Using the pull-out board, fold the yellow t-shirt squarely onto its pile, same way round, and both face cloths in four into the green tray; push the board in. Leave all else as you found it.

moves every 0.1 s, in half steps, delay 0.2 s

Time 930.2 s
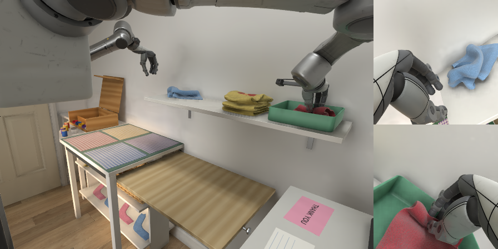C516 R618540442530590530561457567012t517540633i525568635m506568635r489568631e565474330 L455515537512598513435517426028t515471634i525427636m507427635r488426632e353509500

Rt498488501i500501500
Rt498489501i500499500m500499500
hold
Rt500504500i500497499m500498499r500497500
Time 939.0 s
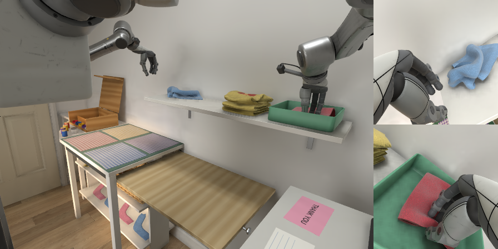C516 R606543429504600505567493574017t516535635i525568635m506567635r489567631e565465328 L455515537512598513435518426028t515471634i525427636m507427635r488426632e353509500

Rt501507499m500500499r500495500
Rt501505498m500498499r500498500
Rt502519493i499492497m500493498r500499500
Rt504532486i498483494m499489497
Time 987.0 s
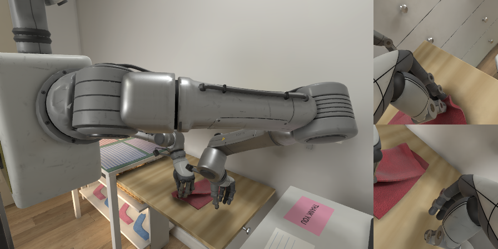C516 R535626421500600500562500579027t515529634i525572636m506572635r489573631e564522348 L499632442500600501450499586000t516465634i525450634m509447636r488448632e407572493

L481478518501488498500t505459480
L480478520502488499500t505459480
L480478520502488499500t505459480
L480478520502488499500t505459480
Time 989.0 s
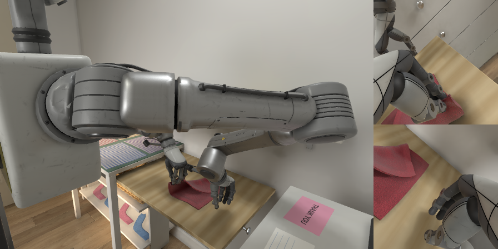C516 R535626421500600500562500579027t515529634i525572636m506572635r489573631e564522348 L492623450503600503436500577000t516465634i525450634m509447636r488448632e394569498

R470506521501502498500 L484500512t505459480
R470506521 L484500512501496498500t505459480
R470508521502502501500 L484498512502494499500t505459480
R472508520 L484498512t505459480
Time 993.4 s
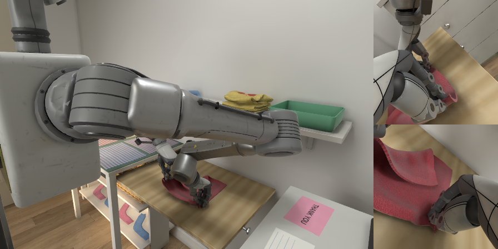C516 R516638436500600501567499574000t520559630i523565635m506555632r489558631e555540370 L484623459504600504428500569000t516465634i525450634m509447636r488448632e382568499

Rt503526483 Lt505459480
Rt503526483 Lt505459480
Rt503526484 Lt505459480
Rt503526484 Lt505459480
Rt503526484 Lt505459480
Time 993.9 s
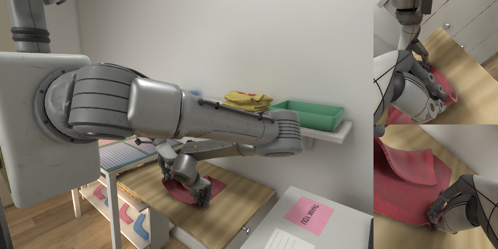C516 R516638436500600501567499574000t520560630i526565635m506552630r489558631e556540370 L484623459504600504428500569000t516465634i525450634m509447636r488448632e382568499

R497496497t503526483i496477490 L498498499t505459480
R495480497t503526483 L495496503t505459480
R495462497t502525484 L494492507t505459480
R495452497t502525484 L492492506t505459480
R495450495t502524484r500499500 L492490506t505459480
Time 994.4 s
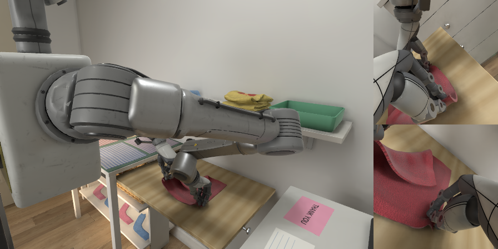C516 R516636436500600500567500574000t521561630i527566636m506551630r489558631e556539370 L484622460504600504428500569000t516465634i525450634m509447636r488448632e381568499

R495450495t502524484 L492486506t505459480
R495448495t502524484 L493478504t505459480
R493448494t502522484 L491470504t505459480
R491446494t502522484 L489462503t505459480
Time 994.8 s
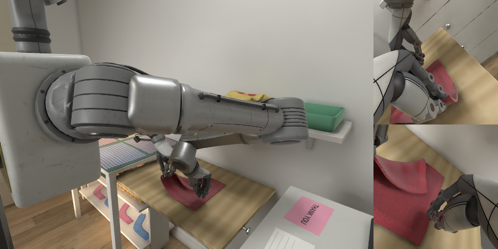C516 R515626435500600500567500574000t521561630i528566636m506551630r489557631e557533369 L482620461504600504428500569000t516465634i525450634m509447636r488448632e380566500

R491442494t502522485 L489456503t505459480
R492442492t501516490i495481492m500501501 L489454501t505459480
R492442492t502508495i496486495m500504502 L489452503t505459480
R490444491t500500499i497491498m501506503 L489452503t505459480
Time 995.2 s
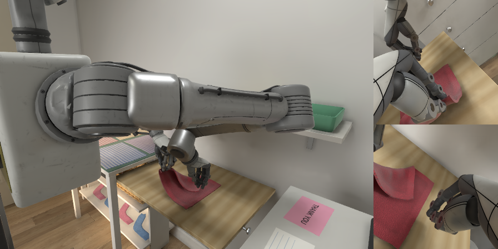C516 R513614434500600500567500574000t521561629i527566635m506551630r489557631e559525369 L480612462504600504428500569000t516465634i525450634m509447636r488448632e378561502

R492442492t499493502i498496500m501507504 L489450501t505459480
R492446490t498490502i499499500m501506503 L488452499t505459480
R490448491 L489452495t505459480
R490450491498500501500i500499500m500503501 L489452493t505459480
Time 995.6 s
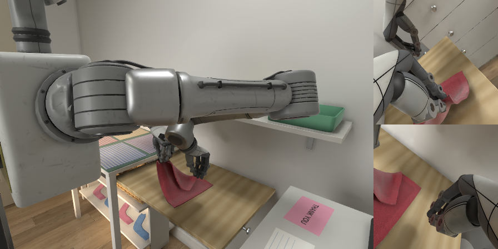C516 R512602432500600500567500574000t520555631i526565636m506556633r489557631e560517368 L478602463504600504428500569000t516465634i525450634m509447636r488448632e376555505

R492450490t501503499i499496499m500499500 L492450490500498500500t505459480
R492450490t498491502i500499500m500500501r500498500 L492450490t505459480
R490452489499500502500t499494502i500496500m500497500 L490450489500498500500t505459480
R490450489i500495500m500496500 L490450489500498500500t505459480
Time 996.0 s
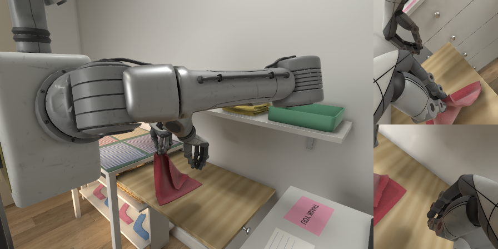C516 R510592431500600500567501574000t519550631i525563636m507559635r489557631e560510367 L476593462504600504428500569000t516465634i525450634m509447636r488448632e375550507

R490450489498500501500t500499501i500494500m500496500 L490452489t505459480
R490452489498500501500t500501501i500495500 L490452489499498502500t505459480
R490452491498500501500 L490452489t505459480
R494462492t500503500i499497499 L492462490500498500500t505459480
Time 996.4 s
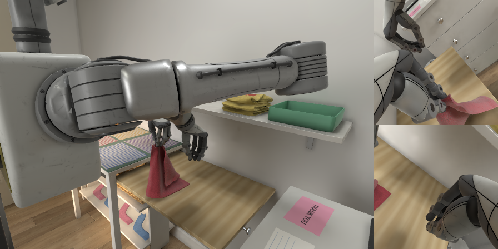C516 R508582429499600499567502574000t517543634i525558636m507555635r489555631e560502365 L474583460504600505427500568000t516465634i525450634m509447636r488448632e375544509

R497480495t502516494i497489496m499495498 L495478495t505459480
Rt504530485i496482491m499491495 Lt505459480
Rt502523490i497486494m500493497 Lt505459480
R499500498t502512495i499490496m500498499 L501500498t505459480
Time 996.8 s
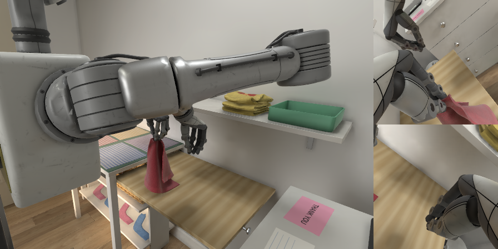C516 R507576428498600498567503574000t518546634i524555636m506553635r489555631e559497363 L473576459504600505426500567000t516465634i525450634m509447636r488448632e375540510

Rt500502498i501495498m500501500 Lt505459480
Rt500498499i500498499m500502500 Lt505459480
L501498496t505459480
R499500496m500501501 Lt505459480
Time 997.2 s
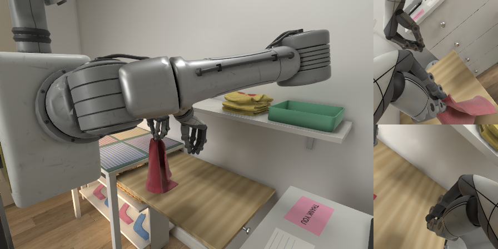C516 R507576428498600498567503574000t518546633i525556636m506553634r489555631e559497363 L473576459504600504426500567000t516465634i525450634m509447636r488448632e375540510

Rt500501500m500500501 Lt505459480
Lt505459480
Lt505459480
Lt505459480
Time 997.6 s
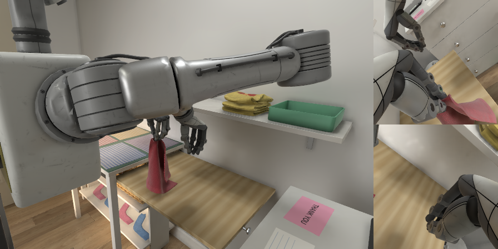C516 R507576427498600498567503574000t518544633i525556636m506554635r489555631e559497363 L473576459504600504426500567000t516465634i525450634m509447636r488448632e375540510

Ri500498500 Lt505459480
Rt500502500 Lt505459480
Ri499497499 Lt505459480
Lt505459480
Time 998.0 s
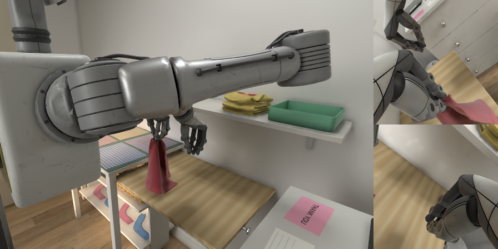C516 R507576427498600498567503574000t518544633i525556636m506553635r489555631e559497363 L473576459504600504426500567000t516465634i525450635m509447636r488448632e375540510

Lt505459480
Lt505459480
Lt505459480
Lt505459480
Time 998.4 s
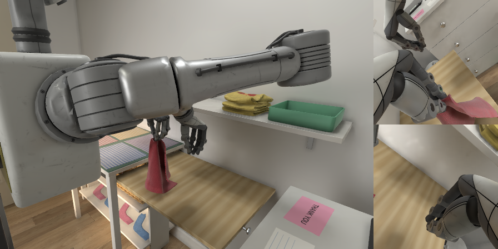C516 R507576427498600498567503574000t518544634i525555636m506553635r489555631e559497363 L473576459504600504426500567000t516465634i525450635m509447636r488448632e375540510

Rt500503499 Lt505459480
Lt505459480
Lt505459480
Lt505459480
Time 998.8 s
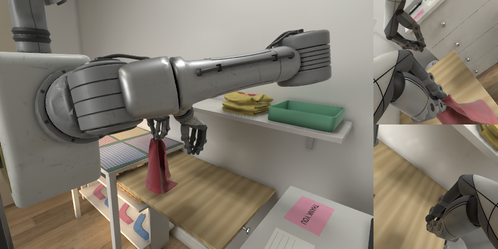C516 R507576427498600498567503574000t518544633i525555636m506554635r489555631e559497363 L473576459504600504426500567000t516465634i525450635m509447636r488448632e375540510

Lt505459480
Lt505459480
Lt505459480
Lt505459480
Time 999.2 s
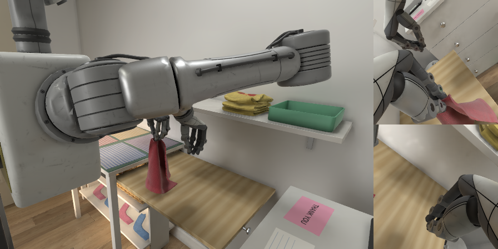C516 R507576427498600498567503574000t518545633i525555636m506554635r489555631e559497363 L473576459504600504426500567000t516465634i525450635m509447636r488448632e375540510

Lt505459480
Lt505459480
Lt505459480
Rt500503500i499497499 Lt505459480
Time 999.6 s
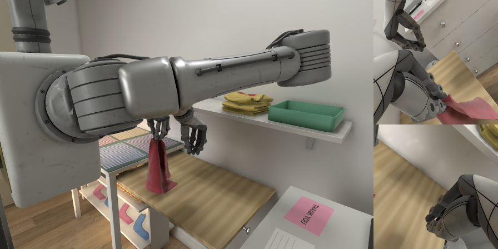C516 R507576427498600498567503574000t518545633i525555636m506554635r489555631e559497363 L473576459504600504426500567000t516465634i525450635m509447636r488448632e375540510

Lt505459480
Lt505459480
Rt500503499 Lt505459480
Rt500502499i500497499 Lt505459480
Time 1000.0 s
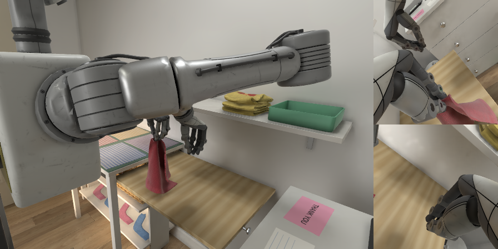C516 R507576427498600498567503574000t518545634i525556636m506554635r489555631e559497363 L473576459504600504426500567000t516465634i525450635m509447636r488448632e375540510

Lt505459480
Lt505459480
Lt505459480
Rt500503499 Lt505459480
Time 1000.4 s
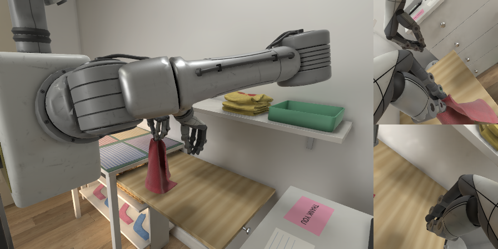C516 R507576427498600498567503574000t518545634i525556636m506554635r489555631e559497363 L473576459504600504426500567000t516465634i525450635m509447636r488448632e375540510

Rt500503499 Lt505459480
Rt500503499 Lt505459480
Lt505459480
Lt505459480
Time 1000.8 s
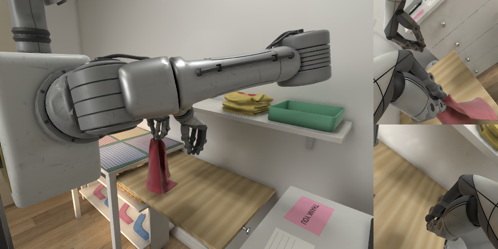C516 R507576427498600498567503574000t518545634i525556636m506554635r489555631e559497363 L473576459504600504426500567000t516465634i525450635m509447636r488448632e375540510

R499498498 Lt505459480
R499492498e498490501 L499494498t505459480
R499480498e499476502 L499480498t505459480e502480501
R499464498e500464500 L499462498t505459480e502462501
R499450498e501456498 L499448498t505459480e502452501
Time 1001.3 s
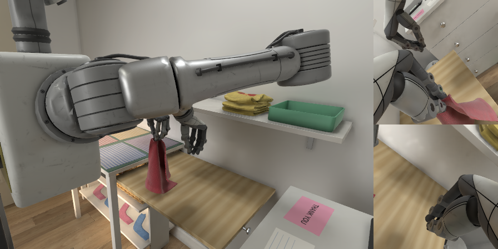C516 R507576427498600498567503574000t518545634i525556636m506554635r489555631e559496363 L473576459504600504426500567000t516465634i525450635m509447636r488448632e375540510

R499440498e501448496 L499442498t505459480e504448501
R499442498e501448496 L501442498t505459480e504448501
R499448498e501452498 L501448498t505459480e504450501
R499454498e501456498 L499454498t505459480e502454501
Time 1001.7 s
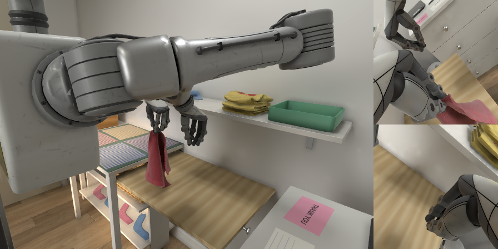C516 R507566427498600498567503574000t518545634i525556636m506554635r489555631e559487363 L473567459504600504426500567000t516465634i525450635m509447636r488448632e375530510

R501458498e501460498 L499460498t505459480e502460501
R501464498e502466501 L499464498t505459480e502466499
R499476498e501476502 L499476496t505459480e501476498
Lt505459480
